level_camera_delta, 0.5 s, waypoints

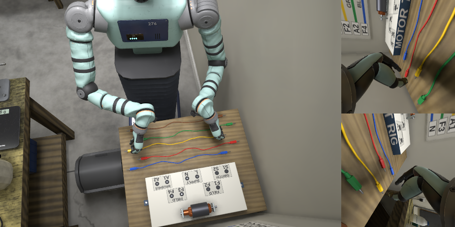R -158 1108 242, -55 83 -9, 17 0 -99, 14, tips 13 20 105, 13 57 105, 5 36 63. L 261 1108 313, 58 81 10, -17 0 98, 13, tips 13 -21 104, 13 -56 105, 5 -36 62. Base. Camera 2032, 2 94 35, 100 -2 0

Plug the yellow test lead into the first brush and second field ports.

R499515500500500504497t500502500i500499500m500500500 L501514499500501500498t499499500i500500501m500500500 B500500500
